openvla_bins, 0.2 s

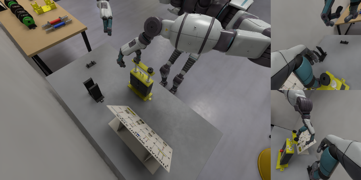R -156 -343 759, 0 74 67, 13 67 -73, 27, tips 24 26 134, 25 91 135, 9 55 93. L -34 -166 740, -2 50 87, 97 -21 15, 64, tips 16 -12 153, 34 -96 155, 9 -96 154. Base. Camera 881, 3 -50 -87

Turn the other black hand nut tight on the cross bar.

128 128 128 128 128 128 58 128 128 128 128 128 128 128 128 128 119 118 133 128 128 128 117 128 125 128 128 128 128 128 128 128 128 128 128
